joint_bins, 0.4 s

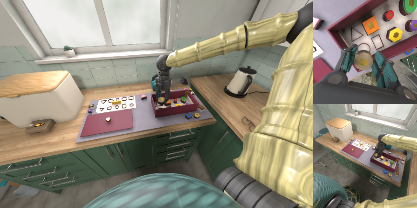R joints 142 46 36 119 -64 -66 -76, 632 -260 137, 0 0 -100, -80 -60 0, 51. Torso joints 636. Base. Head -20 42. Camera 129 -30 581, 69 -26 -67, -35 -94 0

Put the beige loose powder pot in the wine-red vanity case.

119 127 124 131 118 138 133 93 128 128 128 128 128 128
